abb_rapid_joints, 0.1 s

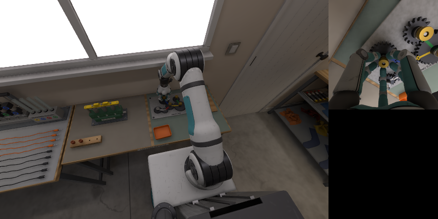R joints -3 51 88 0 40 -167, 659 37 50, 2 0 -100, -98 18 -2, 33, tips 0 -24 147, 24 -7 146, 14 20 147, -15 20 147, -23 -8 147. Torso joints 772. Base. Head -12 56. Camera 13 172 854, 54 -12 -83, -21 -98 0
MoveAbsJ [-3.4,50.6,88.2,0.1,39.9,-166.6], vmax, fine, tool0;
g_MoveTo 33.5;
Set_thumb [0.0,-24.4,146.5];
Set_index [23.6,-7.5,146.3];
Set_middle [14.4,20.3,146.8];
Set_ring [-15.0,19.9,146.7];
Set_little [-23.2,-7.7,146.7];
Set_torso [772.1];
Set_base [0.0,0.0,0.0];
Set_head [-11.9,56.0];

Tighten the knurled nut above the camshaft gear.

MoveAbsJ [-3.5,50.4,88.7,-0.2,39.3,-165.2], vmax, fine, tool0;
g_MoveTo 26.4;
Set_thumb [0.0,-20.4,146.5];
Set_index [20.1,-6.5,146.3];
Set_middle [11.9,16.3,146.8];
Set_ring [-12.0,16.4,146.7];
Set_little [-18.7,-6.2,146.7];
Set_head [-12.1,56.1];
